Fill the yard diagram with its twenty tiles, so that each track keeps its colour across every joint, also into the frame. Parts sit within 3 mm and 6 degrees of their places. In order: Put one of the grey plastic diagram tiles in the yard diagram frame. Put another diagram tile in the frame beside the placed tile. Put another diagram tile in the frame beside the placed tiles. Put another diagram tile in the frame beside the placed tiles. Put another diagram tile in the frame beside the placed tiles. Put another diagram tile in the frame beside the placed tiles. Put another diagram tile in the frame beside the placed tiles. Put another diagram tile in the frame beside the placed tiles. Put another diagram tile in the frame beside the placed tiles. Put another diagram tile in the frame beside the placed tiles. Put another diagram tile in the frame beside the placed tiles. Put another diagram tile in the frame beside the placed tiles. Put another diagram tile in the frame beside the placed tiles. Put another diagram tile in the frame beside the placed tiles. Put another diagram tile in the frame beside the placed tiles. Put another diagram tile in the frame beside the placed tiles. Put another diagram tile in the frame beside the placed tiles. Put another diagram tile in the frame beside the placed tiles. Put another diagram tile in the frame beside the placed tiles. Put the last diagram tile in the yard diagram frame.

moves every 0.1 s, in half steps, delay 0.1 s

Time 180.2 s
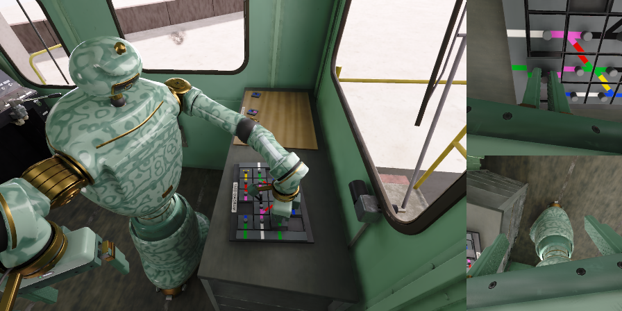C544 R430605278500600500407500463110e365577258 L527653334500600500527500596011e508616401

L501506502500502500500
hold
hold
hold
hold
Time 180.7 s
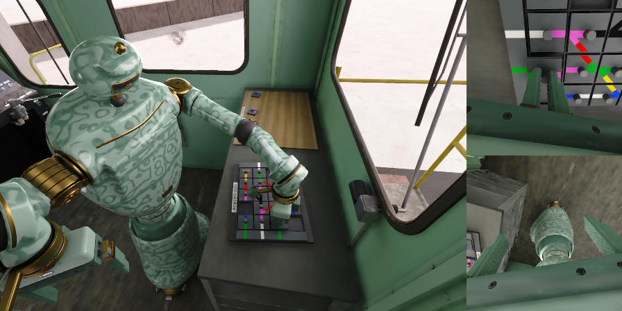C544 R430605278500600500407500463110e365577258 L528654334500600500529500596011e507618400

hold
L501498502
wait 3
Le503494503
Le511476510
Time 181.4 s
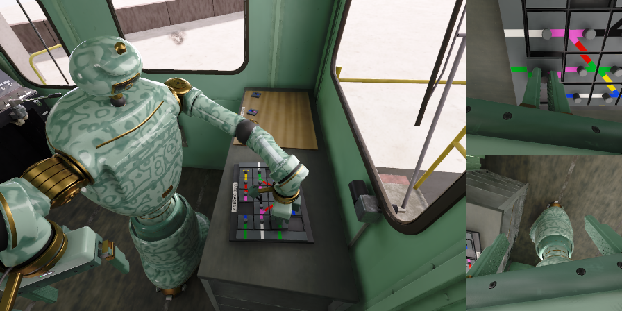C544 R430605278500600500407500463110e365577258 L528654334500600500529500596011e507618400

Le517460514
L500498500e518454516
Le515454513
Le511452510
